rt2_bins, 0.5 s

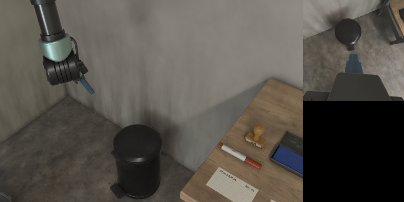R -18 186 836, 20 31 -93, 84 -54 0, 0. Camera 696 -488 1720, -39 60 -70, 84 55 1

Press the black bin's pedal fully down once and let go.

0 128 128 93 128 128 128 255
